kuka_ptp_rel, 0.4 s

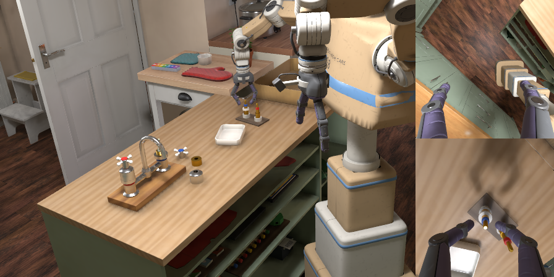R joints 81 79 -122 62 -51 17 -88, 236 -675 86, 1 0 -100, -97 23 -1, 38, tips 0 -28 146, 0 27 146. L joints -23 146 23 81 -84 51 -162, 366 454 483, 2 0 -100, 0 -100 0, 126, tips 0 75 146, 0 -74 147. Torso joints 665. Base. Camera 756 1429 1015, -14 -88 -45, -97 20 -10

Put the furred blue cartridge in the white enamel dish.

R: PTP_REL {A1 7.48, A2 0.94, A3 6.18, A4 5.67, A5 -12.44, A6 -6.55, A7 15.07}
R: GRIP(39.2)
L: PTP_REL {A1 -0.21, A2 0.14, A3 -0.04, A4 -0.24, A5 0.06, A6 0.10, A7 -0.07}
